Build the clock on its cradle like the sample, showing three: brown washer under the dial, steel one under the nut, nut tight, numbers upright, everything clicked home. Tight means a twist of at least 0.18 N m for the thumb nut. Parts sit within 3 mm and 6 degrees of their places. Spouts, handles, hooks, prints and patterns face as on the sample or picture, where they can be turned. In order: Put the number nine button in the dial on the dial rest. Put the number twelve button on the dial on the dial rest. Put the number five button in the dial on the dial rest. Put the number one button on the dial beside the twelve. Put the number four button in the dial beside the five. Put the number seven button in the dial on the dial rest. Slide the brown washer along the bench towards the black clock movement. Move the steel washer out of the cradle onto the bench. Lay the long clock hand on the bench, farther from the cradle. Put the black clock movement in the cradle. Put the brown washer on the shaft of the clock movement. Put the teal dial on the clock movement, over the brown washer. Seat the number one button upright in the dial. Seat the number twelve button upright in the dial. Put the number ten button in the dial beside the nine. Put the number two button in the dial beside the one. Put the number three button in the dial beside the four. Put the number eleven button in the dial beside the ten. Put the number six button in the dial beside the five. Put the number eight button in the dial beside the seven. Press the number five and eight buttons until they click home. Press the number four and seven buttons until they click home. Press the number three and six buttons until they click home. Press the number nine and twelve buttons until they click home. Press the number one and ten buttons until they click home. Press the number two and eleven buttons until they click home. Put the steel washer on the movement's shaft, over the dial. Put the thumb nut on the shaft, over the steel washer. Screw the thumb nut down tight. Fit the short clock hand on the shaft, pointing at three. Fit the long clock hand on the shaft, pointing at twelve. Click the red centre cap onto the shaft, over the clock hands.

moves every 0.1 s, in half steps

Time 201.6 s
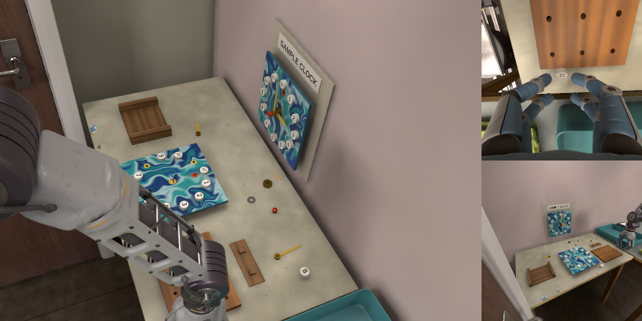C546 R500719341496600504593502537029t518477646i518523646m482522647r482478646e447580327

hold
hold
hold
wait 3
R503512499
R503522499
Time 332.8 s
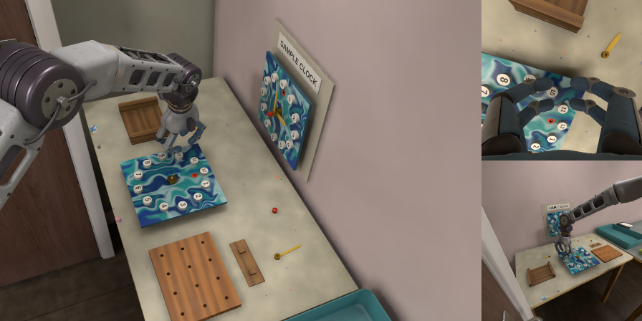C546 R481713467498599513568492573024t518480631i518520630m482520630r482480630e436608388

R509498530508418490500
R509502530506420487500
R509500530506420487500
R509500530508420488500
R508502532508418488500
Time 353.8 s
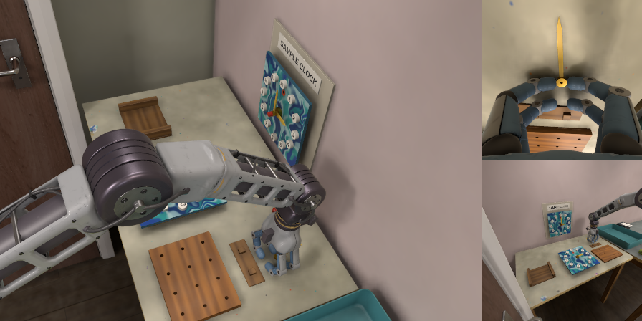C546 R540730388488599493551500414014t518486631i518515630m482515630r482485631e474622357

Rt500502500i500495500m500495500r500505500
Rt500498500i500501500m500495500r500505500
Rm500495500r500505500
Rm500495500r500505500
Rt500499500m500495500r500505500
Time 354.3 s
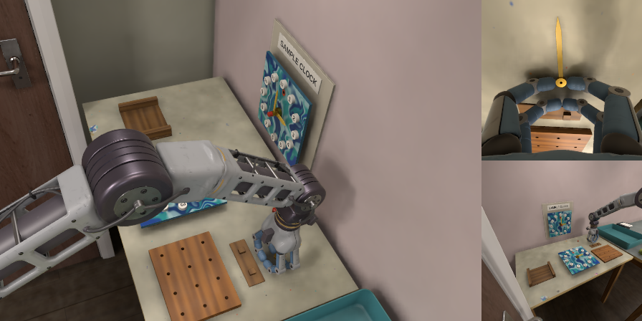C546 R540730388488599493551500414015t518484631i518515631m482507631r482493631e474622357

Rt500502499i500497499m500499499r500501499
Rt500505498i500494497m500496497r500504497
Rt500506498i500492497m500495496r500506496
hold
Rm500495497
hold
Rt500504498
hold
R500492500
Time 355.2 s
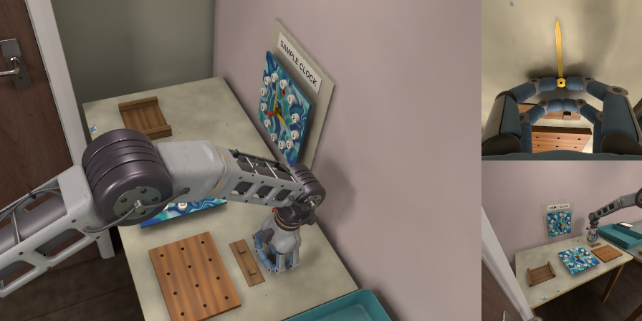C546 R540730388488599493551500414010t518487630i518513630m482506629r482494630e473622357

R498482499500502500500
R482472511
R460468527500502500500
R433466545500504500500
R412470558500506500500
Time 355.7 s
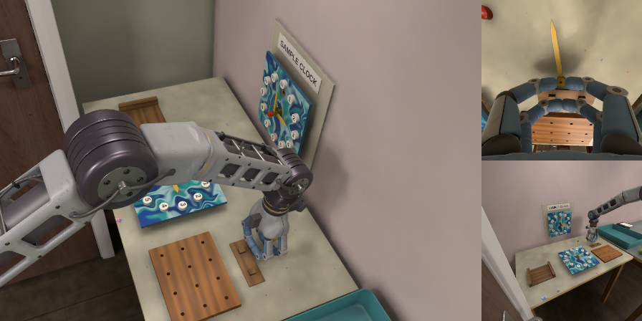C546 R531722394488599493548500412009t518487630i518512630m482506629r482494630e468614358

R399474566500506500500
R396476567499506502500
R396474567499506502500
R396474567499506502500
R396474569500506500500
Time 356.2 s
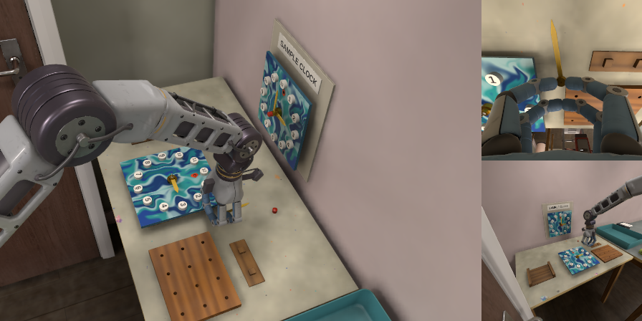C546 R505716412487599493544500410009t518487630i518512630m482506629r482494630e453602366

R398476568502506501500
R396476567502506501500
R399476566
R406480562499504502500
R420484552499504502500
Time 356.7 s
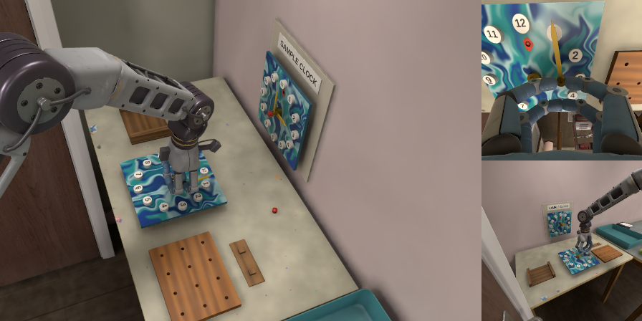C546 R481711428487599494540500408009t518487630i518512630m482506629r482494630e439595372

R444496537
R468508521500502500500
R487514508
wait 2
R500500500
hold
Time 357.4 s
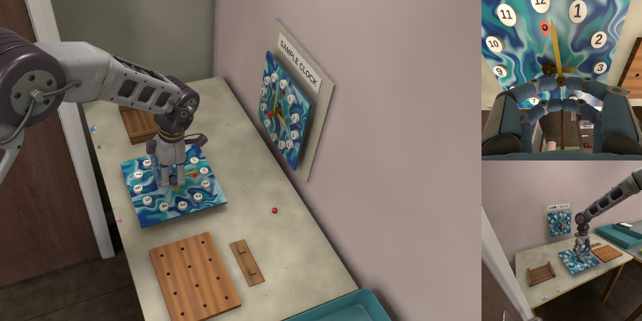C546 R474712432487599494539500408009t518487630i518512630m482506629r482494630e435595375

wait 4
R499500502502502501500
R500500506506504502500
R499500508510504501500
R499500508512504502500
R499500510512506502500
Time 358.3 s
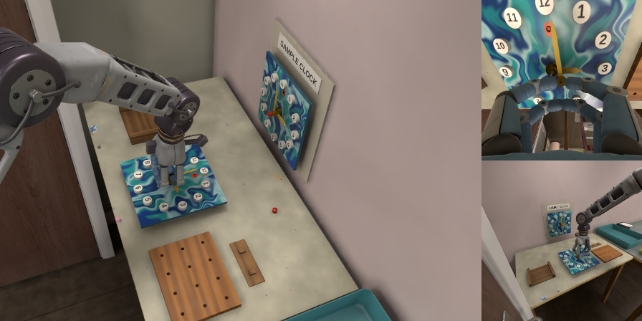C546 R474712434486599500537506407009t518487630i518512630m482506629r482494630e435594374

R501502511512506502500
R499502510512506502500
R499502508512506502500
R499500510512506502500
R499500510510506501500
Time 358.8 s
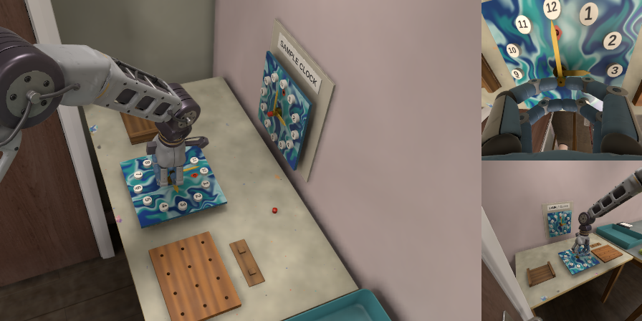C546 R474712436485598510532515406009t518487630i518512630m482506629r482494630e436593372

R498500508510506501500
R498502506
R499504502
R499506502
R500506500
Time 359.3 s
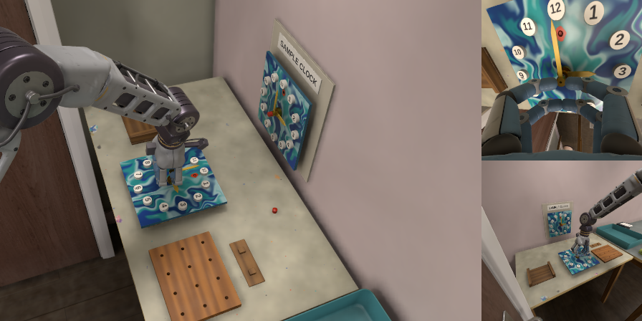C546 R474713438485597516529520406009t518487630i518512630m482506629r482494630e436592372

R500506500
R500508500
R500508500
R500510500
R500512500
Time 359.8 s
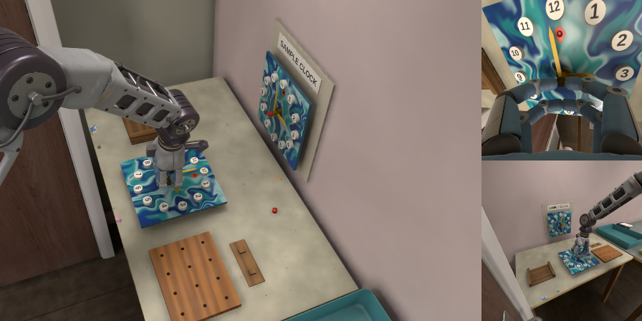C546 R474714438485597516529520406009t518487630i518512630m482506629r482494630e436593372

R500500500
hold
hold
hold
hold
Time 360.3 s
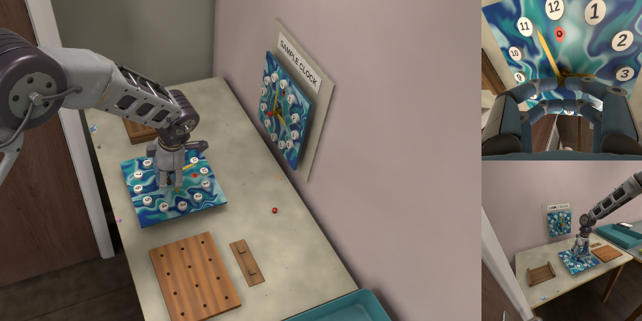C546 R474715438485598516529520406008t518487630i518512630m482506629r482494630e436593372

Rt500505498i500494498m500494498
hold
R498496499
R498492499
R500488500
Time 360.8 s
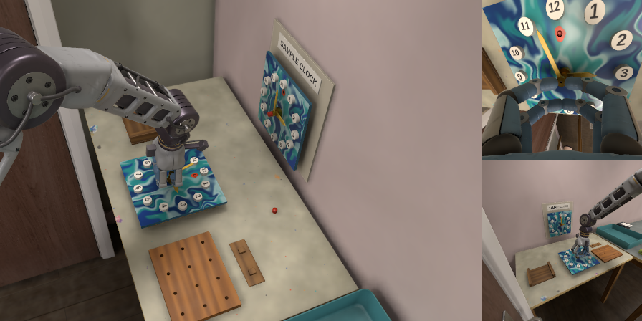C546 R473714438485598516529520406008t518488631i518512631m482506630r482494630e436593372

R500486500
hold
R500494500
hold
hold
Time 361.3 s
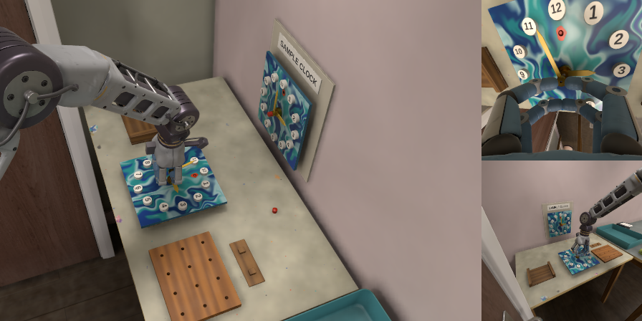C546 R473712438484598516529520406008t518488631i518512631m482506630r482494630e435592371

hold
R500490500496498499500
R497482503492494499500
R484484512480490498500
R471496518472486495500
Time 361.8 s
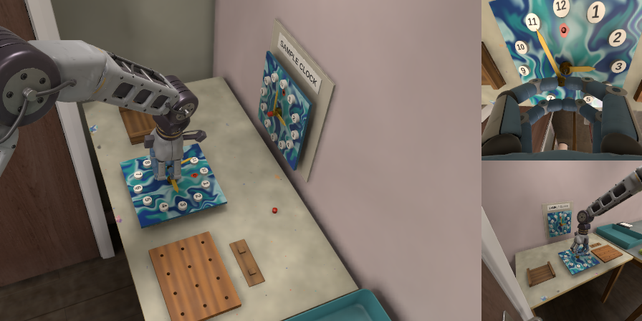C546 R472709439485599506533511406008t518488631i518512631m482506630r482494630e434592373

R472510516474488496500
R484518510482492496500
R497516503492496499500
hold
R500500500500500500500
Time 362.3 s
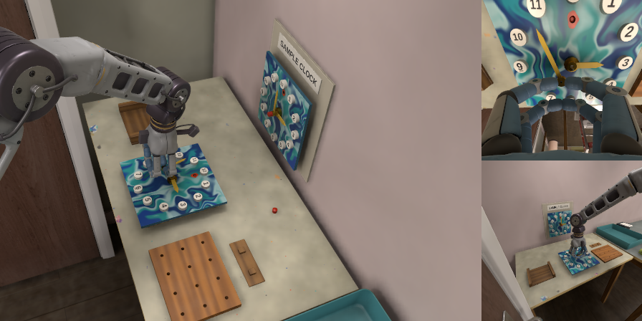C546 R469712440487599495539500408008t518488631i518512631m482506630r482494630e432597379

hold
hold
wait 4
R503500499503506499500
R507500498506516496500
R510500495509524492500
